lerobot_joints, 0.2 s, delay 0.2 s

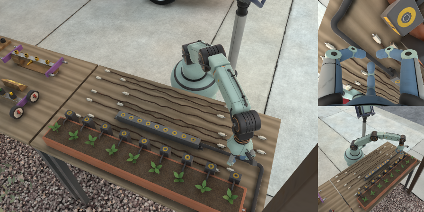R joints -38 39 47 -4 84 113, 498 384 935, -3 4 -100, 25 -97 -5, 26, tips 0 -21 133, 18 11 133, -18 11 133. Torso joints 123. Base. Camera 1095 350 1908, -57 -30 -77, -43 90 -3
{"j1.pos": -37.7, "j2.pos": 39.4, "j3.pos": 46.9, "j4.pos": -4.4, "j5.pos": 83.9, "j6.pos": 112.9, "grip.pos": 18, "thumb_x.pos": 0.0, "thumb_y.pos": -20.9, "thumb_z.pos": 133.0, "index_x.pos": 18.2, "index_y.pos": 10.5, "index_z.pos": 132.9, "middle_x.pos": -18.3, "middle_y.pos": 10.7, "middle_z.pos": 132.5, "t1.pos": 122.9, "forward.pos": 0.0, "left.pos": 0.0, "turn_left.pos": 0.0}

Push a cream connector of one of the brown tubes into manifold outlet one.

{"j1.pos": -37.3, "j2.pos": 40.6, "j3.pos": 49.9, "j4.pos": -4.7, "j5.pos": 79.9, "j6.pos": 112.9, "grip.pos": 18, "thumb_x.pos": 0.0, "thumb_y.pos": -20.9, "thumb_z.pos": 133.0, "index_x.pos": 18.3, "index_y.pos": 10.6, "index_z.pos": 132.8, "middle_x.pos": -18.1, "middle_y.pos": 10.7, "middle_z.pos": 132.5, "t1.pos": 122.9, "forward.pos": 0.0, "left.pos": 0.0, "turn_left.pos": 0.0}
